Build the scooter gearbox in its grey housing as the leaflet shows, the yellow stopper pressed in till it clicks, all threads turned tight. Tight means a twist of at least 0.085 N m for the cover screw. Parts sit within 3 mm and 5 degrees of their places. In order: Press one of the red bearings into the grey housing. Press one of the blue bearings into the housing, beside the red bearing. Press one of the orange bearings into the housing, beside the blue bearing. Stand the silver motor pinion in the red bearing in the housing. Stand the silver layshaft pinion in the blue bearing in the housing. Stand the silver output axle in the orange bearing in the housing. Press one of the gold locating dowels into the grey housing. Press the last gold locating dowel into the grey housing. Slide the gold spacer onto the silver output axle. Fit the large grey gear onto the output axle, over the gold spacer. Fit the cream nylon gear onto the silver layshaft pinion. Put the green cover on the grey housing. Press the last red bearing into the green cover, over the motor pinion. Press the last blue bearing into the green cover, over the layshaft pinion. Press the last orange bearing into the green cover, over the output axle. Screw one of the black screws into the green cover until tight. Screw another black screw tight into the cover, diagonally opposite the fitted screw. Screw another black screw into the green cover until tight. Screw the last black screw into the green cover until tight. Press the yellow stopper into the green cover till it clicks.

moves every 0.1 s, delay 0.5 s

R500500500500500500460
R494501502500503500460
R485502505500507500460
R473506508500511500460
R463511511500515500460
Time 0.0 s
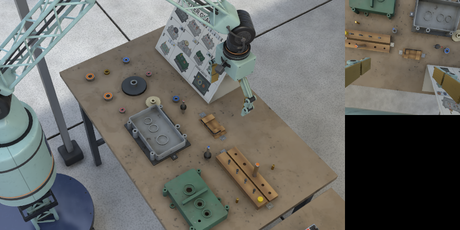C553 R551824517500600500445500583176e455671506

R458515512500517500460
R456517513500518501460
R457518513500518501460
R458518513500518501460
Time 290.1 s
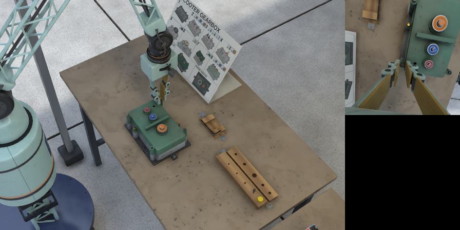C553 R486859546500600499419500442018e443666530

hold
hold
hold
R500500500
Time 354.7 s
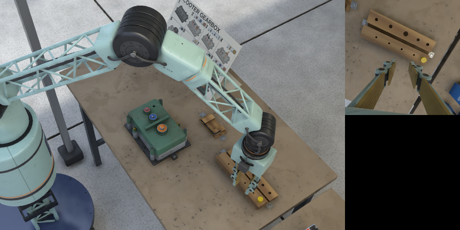C553 R565862446497600501577503436041e478700465

R502502499
hold
hold
R500507500
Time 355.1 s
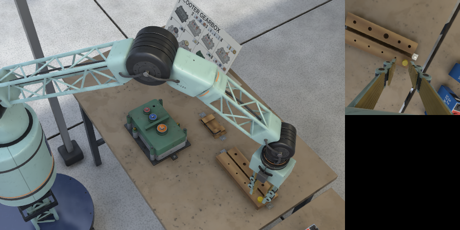C553 R578865439497600501575502434041e485713461

R499512500
R500515500
R500512500
R500508500
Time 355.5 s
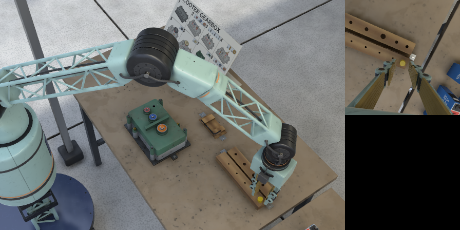C553 R579866439499600500575501434041e486714460

R500505500
hold
hold
R500499500500500499460
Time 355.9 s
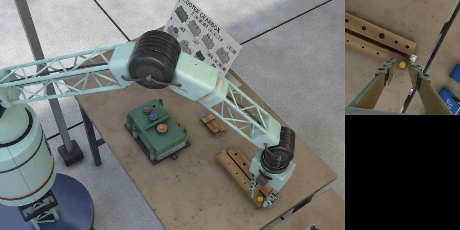C553 R579870439499600500575501434041e487716460

hold
R500500500500500500500
hold
hold
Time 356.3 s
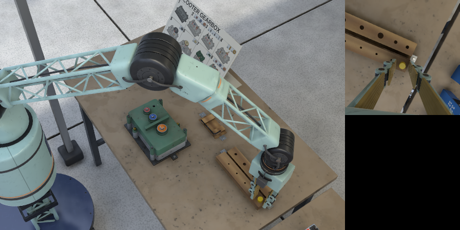C553 R579872439499600500575501434041e487718460

hold
hold
hold
R499488500
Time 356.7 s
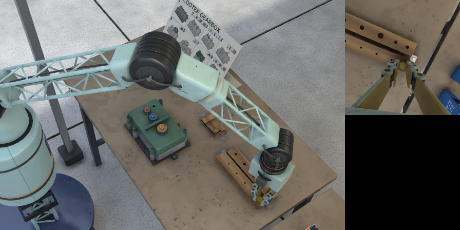C553 R579872439500600500575500434019e487717460

R497476502
R486469513500501500500
R475475526500502500500
R465482536500503501500
R461489539500503502500
R460495540501503502500
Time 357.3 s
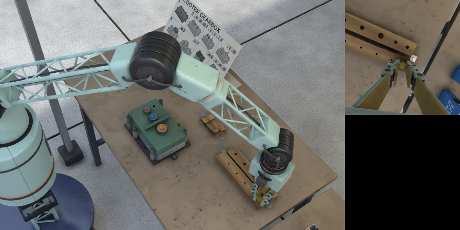C553 R579871439500600500575500434018e487716460

R460495540501503502500
R460495540501503502500
R461496541501503503500
R461496540501502503500
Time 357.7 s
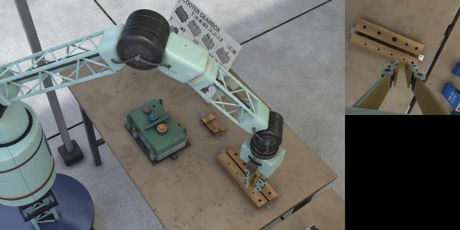C553 R570860448502600500573498432018e479701466

R460495540501502502500
R460495540501503502500
R460495541501503502500
R461496540501503502500
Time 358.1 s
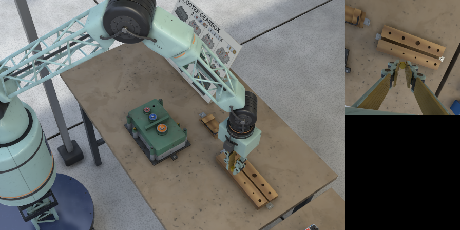C553 R552857465502600499570498428018e470687476

R461496540501503502500
R460496540501503502500
R461495541501503502500
R460495540502503502500
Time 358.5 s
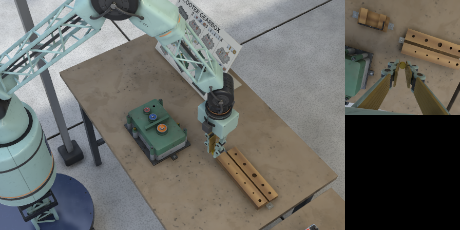C553 R535855482502600499567498426018e462677487

R460496540502503502500
R461496540501503501500
R461495541501503501500
R460496541501503502500
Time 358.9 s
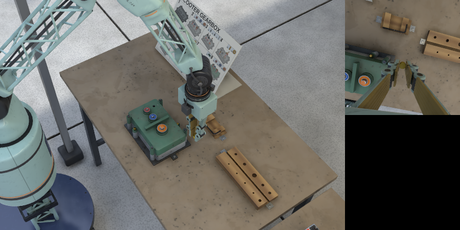C553 R518854499502600499563498423018e454669498

R461497540501502502500
R464501537501502502500
R469505531502502502500
R481509520502502502500
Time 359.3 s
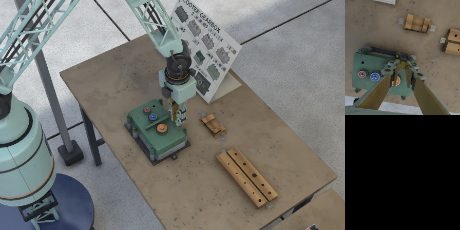C553 R502851516502600499560498420018e445663509

R490511510
R497508505
hold
hold
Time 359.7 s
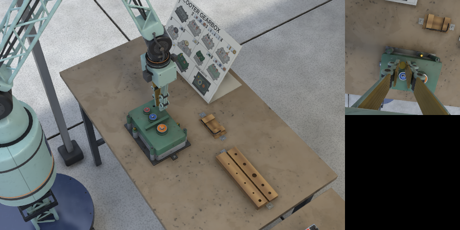C553 R485850533502600498557497418018e437658520

hold
R501505500
R501509500
R501511500
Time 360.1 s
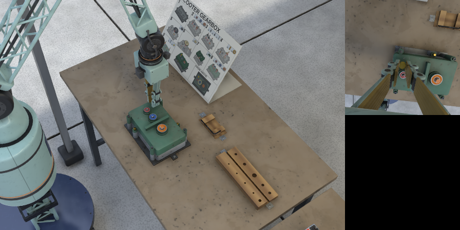C553 R479854539501600499555499417018e437660525

R500509500
R500506500
hold
hold
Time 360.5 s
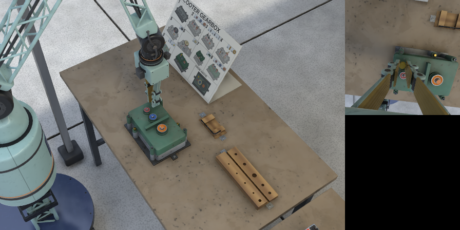C553 R479854539500600500555500417018e438660525

R500502500
R500499500
R500497500
R501496501
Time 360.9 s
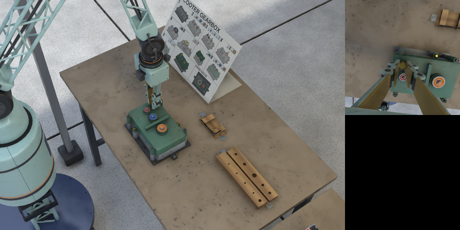C553 R479857539501600500555500417018e440662525

hold
hold
R500503500
R500505500
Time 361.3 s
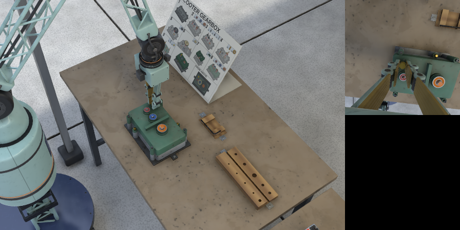C553 R479857539500600500555500417018e440662525

R500506500
R500505500
hold
hold
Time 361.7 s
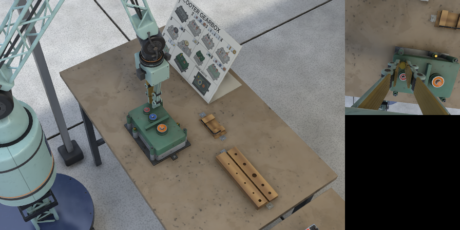C553 R479856539500600500555500417018e439661525

R500502500
R500498500
R499497499
R498496499
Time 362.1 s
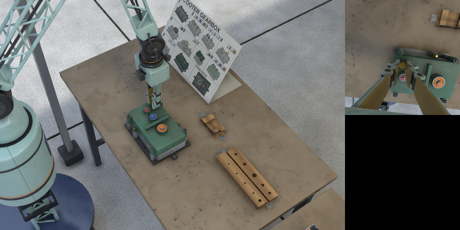C553 R479857539501600500555499417018e440662526

R499498499
hold
R500503500
R500505500
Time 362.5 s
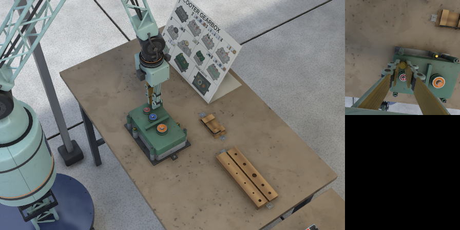C553 R479857539500600500555499417018e440662526

R500506500
R500505500
R500503500
hold
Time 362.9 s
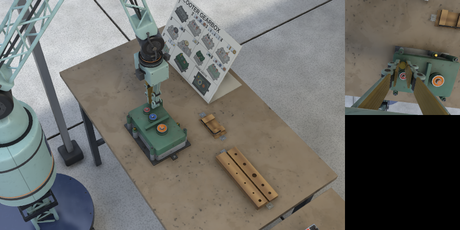C553 R479856539501600500555500417018e439661525

hold
R500502500500500500511
hold
hold
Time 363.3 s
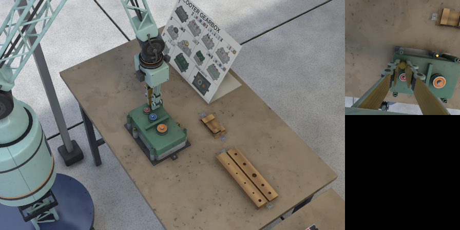C553 R479858539500600500555500417018e441663526

hold
hold
hold
R500497500
R500493500
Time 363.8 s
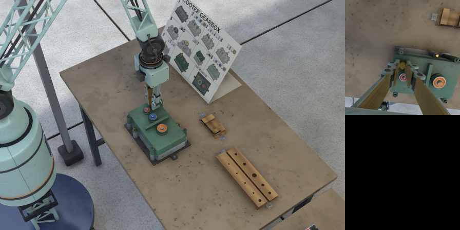C553 R479858539500600500555500417023e441663526

R500490500
R500491500
R500495500
hold
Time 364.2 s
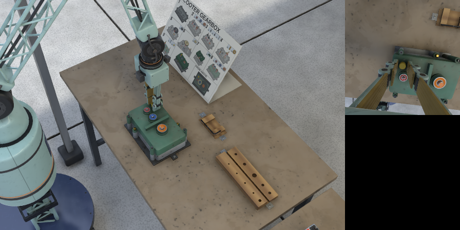C553 R479858539500600500555500417030e441663526

hold
R500500500500500500471
hold
hold
